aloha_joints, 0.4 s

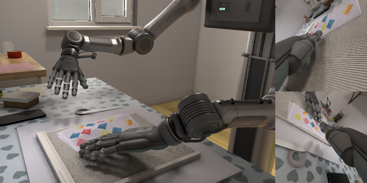R joints 46 9 53 57 -74 -78, 788 -96 807, 20 19 -96, 18 96 23, 34, tips 66 124 88, 32 171 115, 5 179 126, -21 172 116, -47 146 101. L joints 23 19 74 54 -59 -51, 715 279 720, 20 -12 -97, -70 68 -23, 37, tips 66 -124 89, 32 -172 114, 5 -185 118, -21 -173 115, -48 -147 101. Torso joints 739. Camera 928 766 1106, -41 -86 -30, -90 43 3
[0.399, 0.337, 1.295, 0.945, -1.034, -0.891, 0.32, 0.066, -0.124, 0.089, 0.032, -0.172, 0.114, 0.005, -0.185, 0.118, -0.021, -0.173, 0.115, -0.048, -0.147, 0.101, 0.798, 0.156, 0.927, 0.999, -1.283, -1.359, 0.29, 0.066, 0.124, 0.088, 0.032, 0.171, 0.115, 0.005, 0.179, 0.126, -0.021, 0.172, 0.116, -0.047, 0.146, 0.101, 0.739]

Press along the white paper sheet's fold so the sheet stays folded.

[0.401, 0.334, 1.284, 0.934, -1.035, -0.891, 0.30, 0.066, -0.124, 0.088, 0.032, -0.170, 0.115, 0.005, -0.181, 0.123, -0.021, -0.173, 0.116, -0.047, -0.146, 0.101, 0.800, 0.156, 0.923, 0.998, -1.282, -1.360, 0.29, 0.066, 0.124, 0.088, 0.033, 0.170, 0.116, 0.005, 0.182, 0.121, -0.021, 0.172, 0.116, -0.047, 0.147, 0.100, 0.738]
